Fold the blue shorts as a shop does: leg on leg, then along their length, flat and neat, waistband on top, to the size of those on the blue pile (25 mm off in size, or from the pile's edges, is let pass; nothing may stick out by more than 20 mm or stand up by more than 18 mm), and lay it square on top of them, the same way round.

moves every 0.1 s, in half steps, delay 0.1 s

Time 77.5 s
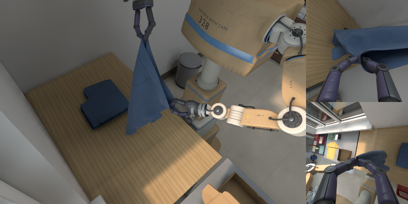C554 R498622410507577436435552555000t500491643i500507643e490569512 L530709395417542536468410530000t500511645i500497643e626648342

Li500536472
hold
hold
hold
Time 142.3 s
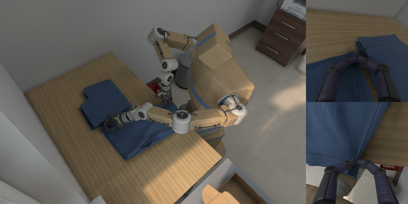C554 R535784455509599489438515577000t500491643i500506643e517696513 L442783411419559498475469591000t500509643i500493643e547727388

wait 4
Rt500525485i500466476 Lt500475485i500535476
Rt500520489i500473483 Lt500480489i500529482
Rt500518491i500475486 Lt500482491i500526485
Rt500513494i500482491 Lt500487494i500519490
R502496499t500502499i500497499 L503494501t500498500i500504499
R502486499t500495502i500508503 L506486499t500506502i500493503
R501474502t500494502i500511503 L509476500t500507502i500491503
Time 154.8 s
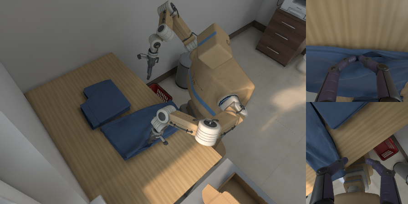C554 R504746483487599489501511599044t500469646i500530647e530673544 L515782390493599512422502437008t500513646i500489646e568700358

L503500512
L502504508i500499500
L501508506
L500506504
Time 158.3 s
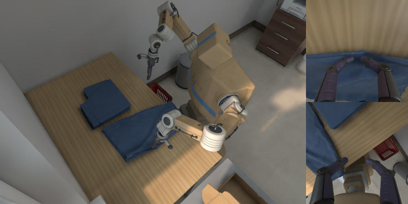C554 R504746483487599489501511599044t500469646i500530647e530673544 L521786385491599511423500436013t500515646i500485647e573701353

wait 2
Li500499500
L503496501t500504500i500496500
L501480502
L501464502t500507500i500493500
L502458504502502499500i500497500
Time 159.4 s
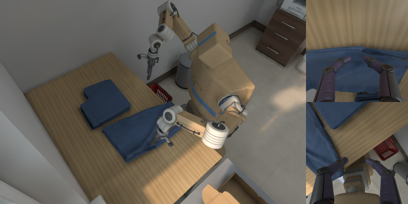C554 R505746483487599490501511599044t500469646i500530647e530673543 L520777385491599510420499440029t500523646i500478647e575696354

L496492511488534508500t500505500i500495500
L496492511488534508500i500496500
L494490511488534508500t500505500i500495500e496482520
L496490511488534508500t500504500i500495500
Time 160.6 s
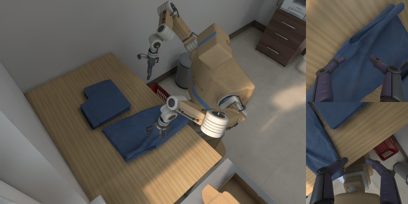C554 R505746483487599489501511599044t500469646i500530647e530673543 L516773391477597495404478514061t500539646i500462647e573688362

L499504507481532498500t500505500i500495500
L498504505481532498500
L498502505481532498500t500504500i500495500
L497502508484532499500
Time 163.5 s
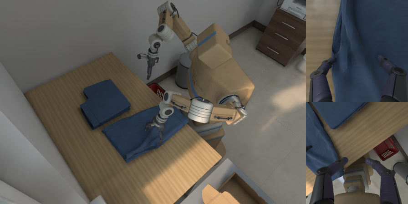C554 R504746483487599489501511599044t500469646i500530647e531673543 L512786396471593476437500578105t500560646i500439646e561690379

L497498503
L499498503t500504500i500497500
L500498504
L500498504t500504500i500496500
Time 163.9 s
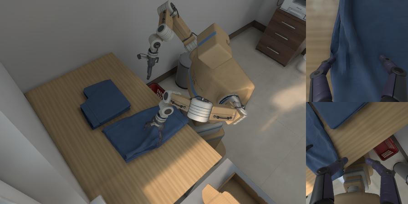C554 R504746483487599489501511599044t500469646i500530647e531673543 L511786397471593476437500578112t500565646i500436646e561690380

L500496504
L499496503t500504500i500496500
L497498503
hold
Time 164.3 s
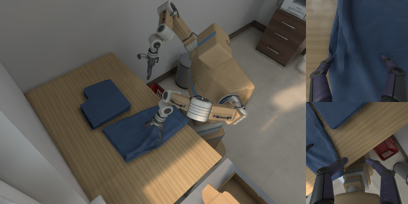C554 R504746483487599489501511599044t500469646i500530647e531673543 L510785397471593476437500578121t500569646i500432646e561690381

L501498502
hold
hold
L503492501
L504486500502500499500t500495500i500505500
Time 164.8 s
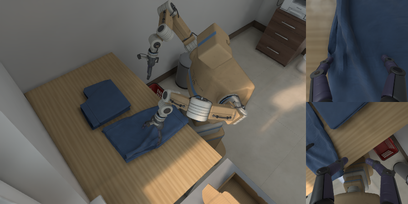C554 R504746483487599489501511599044t500469646i500530647e531673543 L510786398471593476437500578123t500570646i500431646e560690381

L507488497t500483503i500523504
L509494496t500468503i500546502
L508496494t500458499i500561493
L508498494t500503498i500494497
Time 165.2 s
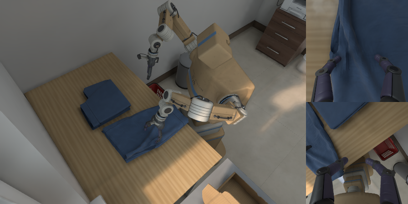C554 R504746483487599489501511599044t500469646i500530647e531673543 L511784397471593477437500578070t500547649i500460650e561689380

L508498494t500513498i500478498
L508498494t500512498i500474500
L508498494t500504498i500488498
L508498494
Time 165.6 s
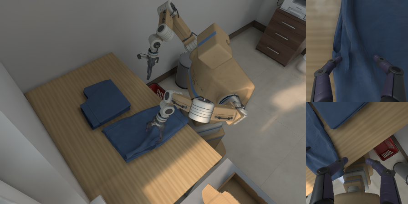C554 R504746483487599489501511599044t500469646i500530647e531673543 L512784396471593477437500578079t500548646i500453647e562689379

L506502495i500496500
L504506498
L503508501
L501506502
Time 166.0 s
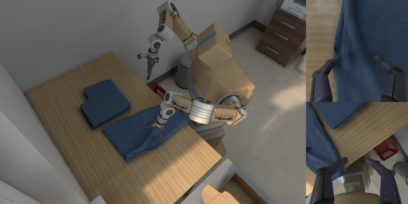C554 R504746483487599489501511599044t500469646i500530647e531673543 L513785395471593477437500578085t500551646i500449647e562690378

L503504501
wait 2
L502498499
Lt500501501
L502500499498500501500
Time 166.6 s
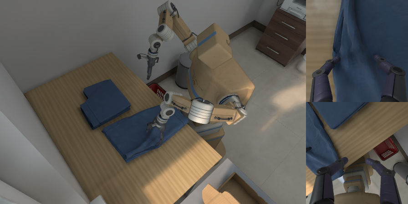C554 R504746483487599489501511599044t500469646i500530647e531673543 L513786395471593477437500578085t500551646i500449647e562690378

L502502499497500499500t500503501i500497500
L500500500t500503500
L499500503t500505500i500494500
L497502503t500505499i500494499
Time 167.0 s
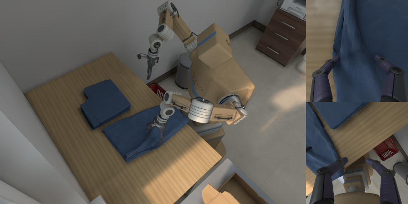C554 R504746483487599489501511599044t500469646i500530647e531673543 L513786395471593476437501578088t500553647i500448647e561690379

L498500505t500507499i500492499
Lt500507499i500493499
L498500505t500509499i500492499
Li500493499
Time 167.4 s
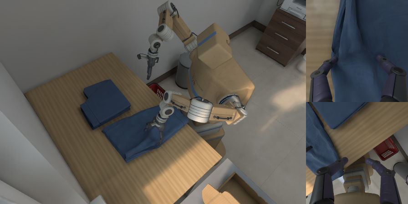C554 R504746483487599489501511599044t500469646i500530647e530673543 L512786396472593476437501578099t500559646i500443646e561691379

L499500503t500507499i500492500
L499500503t500506499i500493500
L500500504t500506499i500492499
L500498504t500505499i500493499
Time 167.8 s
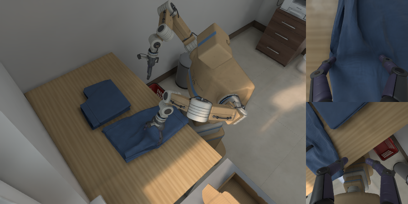C554 R504746483487599489501511599044t500469646i500530647e531673543 L511786397472593476437501578111t500565645i500437647e560691380

L499498503t500506500i500492499
L499498503
L499500503t500505500i500492499
L499500503t500502500
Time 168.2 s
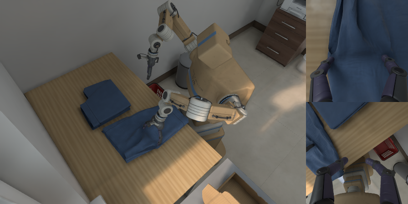C554 R504746483487599489501511599044t500469646i500530647e531673543 L511786398472593475437501578122t500571645i500432646e560691381

L499500503t500500501
Lt500499501i500496499
Lt500491503i500509503
Lt500480504i500526505
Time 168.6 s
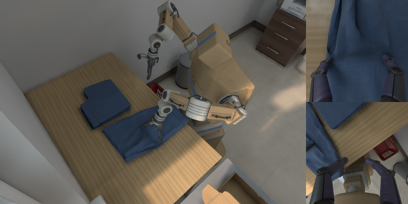C554 R504746483487599489501511599044t500469646i500530647e531673543 L510786399472593476437501578125t500571646i500430646e559691382

Lt500468503i500545502
L504500498t500462501i500554497
Lt500473499i500538496
Lt500482496i500524491
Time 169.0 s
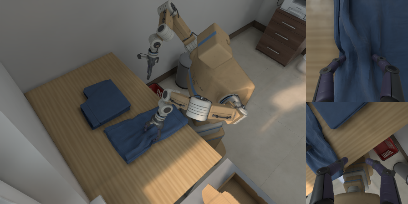C554 R505746483487599489501511599044t500469646i500530647e530673543 L510785399471593476437501578053t500542649i500472649e560691382

Lt500482494
Lt500488496i500499497
Lt500487498i500501500
Lt500491499i500500501
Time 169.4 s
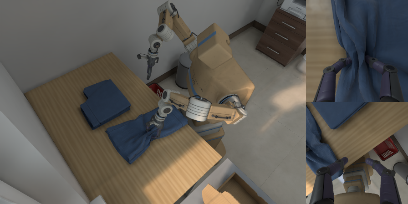C554 R504746483487599489501511599044t500469646i500530647e530673543 L510786399471593476437501578025t500526644i500484643e560691382

Lt500494500i500499502
hold
Lt500498500i500498501
Lt500498500i500498501
Li500497501
Lt500499500
Li500497501
hold
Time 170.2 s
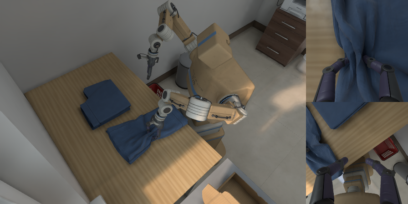C554 R504746483487599489501511599044t500469646i500530647e531673543 L510786399471593476437501578025t500522645i500480645e560691382

hold
Lt500500501i500498501
L503502497t500502501i500496501
Lt500506501i500492501
Lt500509500i500490501
Lt500509500i500491501
Lt500508501i500492501
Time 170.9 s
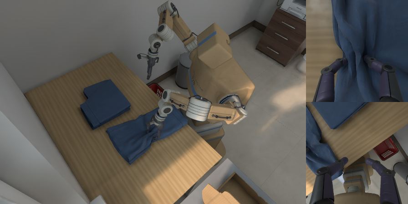C554 R504746483487599489501511599044t500469646i500530647e530673543 L510786398471593476437501578034t500525646i500475646e560691382

Lt500506501i500494501
Lt500508501i500492501
Lt500509501i500492501
hold
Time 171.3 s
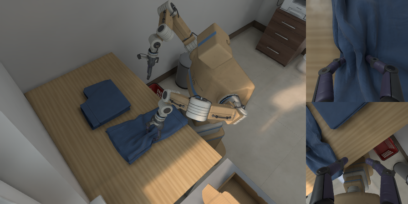C554 R504746483487599489501511599044t500469646i500530647e530673543 L510786398471593475437501578046t500531646i500468646e560691382

hold
Lt500507500i500494500
hold
Lt500509500i500493500
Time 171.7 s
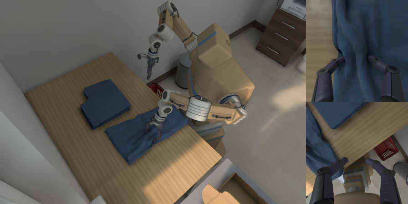C554 R504746483487599489501511599044t500469646i500530647e530673543 L510786398471593475437501578057t500537646i500463647e560691382

Li500494500
Lt500508500i500492499
hold
Lt500507500i500492500
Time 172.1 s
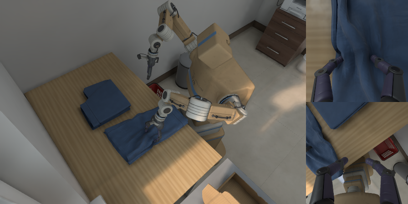C554 R504746483487599489501511599044t500469646i500530647e530673543 L510786398471593476437501578070t500544646i500457646e560691382

Li500495500
Lt500507500i500494500
hold
Lt500507500i500494500
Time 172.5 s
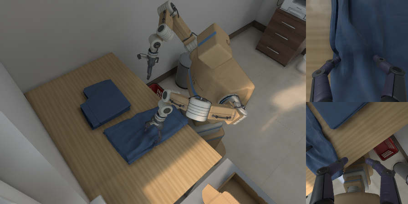C554 R504746483487599489501511599044t500469646i500530647e530673543 L510786398471593476437501578082t500550646i500451646e560691382

hold
Lt500507500i500494500
Lt500505500
Lt500506500i500494500
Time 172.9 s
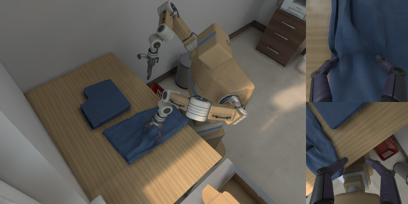C554 R504746483487599489501511599044t500469646i500530647e530673543 L510786398471593476437501577093t500555646i500445646e560691381

hold
Lt500506500i500494500
Li500496500
Lt500507499i500495500
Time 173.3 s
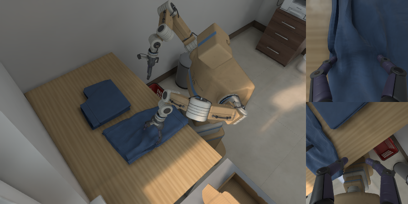C554 R504746483487599489501511599044t500469646i500530647e530673543 L510786398471593476437501577103t500560646i500440646e560691381

Lt500505499i500496500
Lt500506499i500494500
hold
Lt500506499i500494499
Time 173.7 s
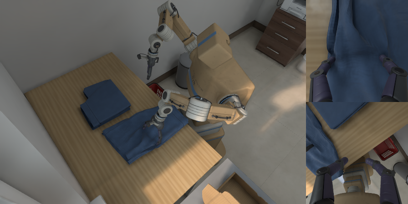C554 R504746483487599489501511599044t500469646i500530647e530673543 L510787398471593476437501577114t500566645i500435646e560691381

hold
Lt500506499i500494499
Lt500505500
hold
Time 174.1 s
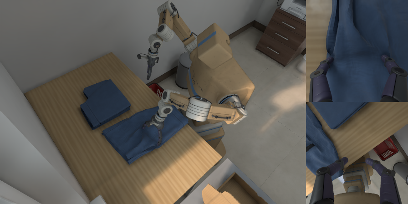C554 R504746483487599489501511599044t500469646i500530647e531673543 L510787398472593476437501578124t500571645i500430646e560691382

Lt500501500i500499500
Lt500502500i500497500
Lt500501500
Lt500503501i500494500
Lt500502501
Lt500501501i500496499
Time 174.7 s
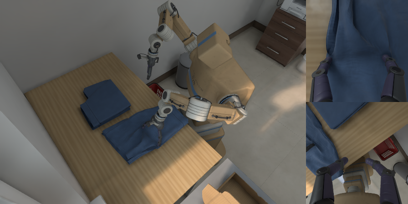C554 R504746483487599489501511599044t500469646i500530647e531673543 L510786398471593476437501578126t500573646i500426647e560691382

hold
L503498501
L503486501i500500499
L502472499t500501499i500501500
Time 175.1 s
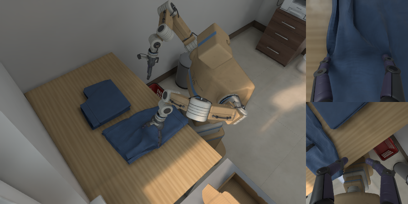C554 R504746483487599489501511599044t500469646i500530647e530673543 L510786398471593476437500578126t500573647i500423646e560691381

L501458502t500501499i500502500
L500452504i500502501e514474511
L500452504e515474513
L497454503
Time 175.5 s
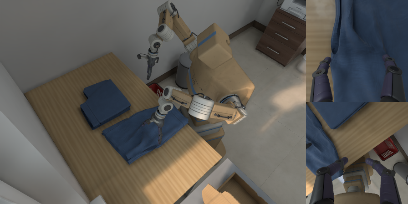C554 R504746483487599489501511599044t500469646i500530647e531673543 L510779399471593476437501578126t500574646i500425646e563687382

L497454503
L500456504
L502470504
hold
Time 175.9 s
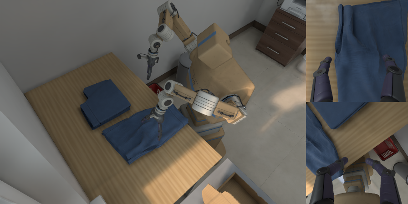C554 R504746483487599489501511599044t500469646i500530647e531673543 L510770399472593476437501578126t500574646i500426647e566682384

hold
hold
L502498499
L501498497t500496500i500505500
L491498485499500503500t500490503i500515504
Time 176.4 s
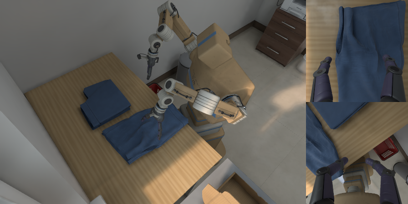C554 R504746483487599489501511599044t500469646i500530647e531673543 L509768400472593475437501578126t500574646i500426647e566681384

L478500472497500508500t500496500i500504500
L473500466497500508500t500497499i500502499
L472498464497500508500t500494499i500505498
L472498464498502510500t500494502i500510502
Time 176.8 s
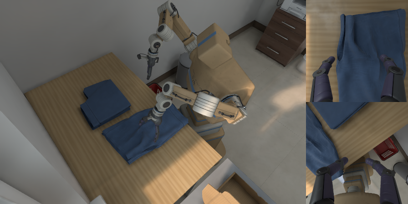C554 R504746483487599489501511599044t500469646i500530647e531673543 L504769394468591474437500578117t500567646i500434648e566682382

L472498464498502510500t500498500i500501499
L473498466498500510500t500493499i500502499
L473498466498500510500t500492498i500506498
L473498466497500508500t500491499i500509499
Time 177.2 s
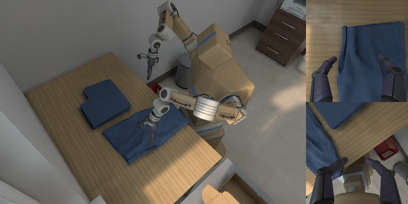C554 R504746483487599489501511599044t500469646i500530647e531673544 L498769386462588473437497578103t500559647i500440647e566684378

L473498466495500509500t500499501i500506501
L473500466496500511500t500486501i500524500
L472500464498502510500t500495500i500510500e494524477
L473498466498502510500t500493499i500502499e493526475
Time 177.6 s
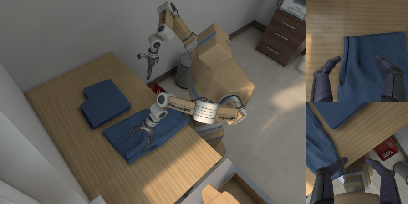C554 R504746483487599489501511599044t500469646i500530647e531673544 L492769378456585471438495578076t500549647i500456648e565687375

L473498466498500510500t500496499i500503499e494526477
L473498466497500508500t500494500e493528479
L476498467497500508500t500493500i500505500e493530479
L486498480t500496500i500511499e496520486
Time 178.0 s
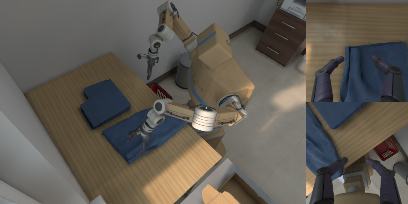C554 R504746483487599489501511599044t500469646i500530647e530673544 L485769371452582470439493579065t500543646i500461646e565692370

Lt500485497i500526494
Lt500494499i500507499
Lt500501500i500492501
hold
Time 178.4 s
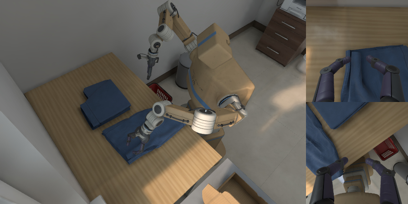C554 R504746483487599489501511599044t500469646i500530647e531673544 L484769369450581469439492579039t500532645i500476644e564694368

Lt500505501
hold
L499500507498508501500t500503500i500496500
L493506519498522501500
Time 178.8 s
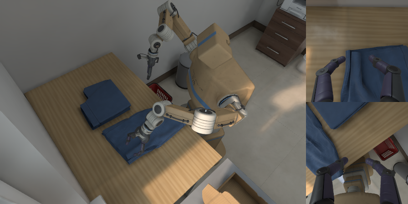C554 R504746483487599489501511599044t500469646i500530647e531673544 L484769369450581469439492579059t500538646i500463646e564694368

L489510525496532500500t500504500i500496500
L488512526496534500500
L488512526496534500500t500504500i500496500
L488510526497536499500
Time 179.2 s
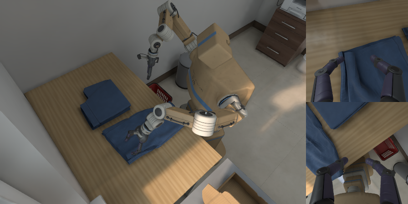C554 R504746483487599489501511599044t500469646i500530647e531673544 L481772374445580479458495591067t500542646i500459646e565695366

L488510526497536499500t500504500i500496500
L488510526496534500500
L488512526496534500500t500504500i500496500
L488512526497534499500e493526490
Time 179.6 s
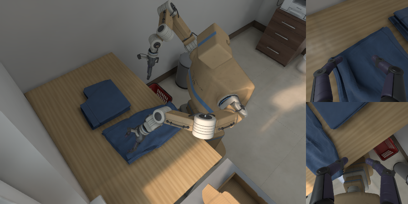C554 R504746483487599489501511599044t500469646i500530647e531673544 L477775380441580491482498598074t500546646i500455646e565697364

L490514522497528499500e492532488
L493516514e489528496
L498520510i500499500e487524501
L499522507
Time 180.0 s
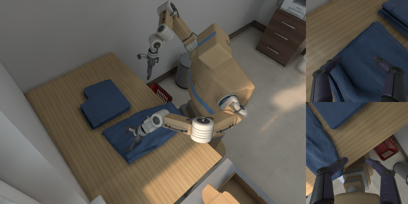C554 R504746483487599489501511599044t500469646i500530647e531673544 L475779384441581499498500600079t500548646i500453646e564702362

L499522507
L499524507
L501516506
L502506504
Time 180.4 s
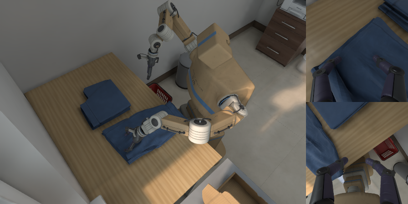C554 R504746483487599489501511599044t500469646i500530647e531673544 L474784385441581499498500600079t500548646i500452646e562706363

hold
hold
L518498496
L532498492500502500500
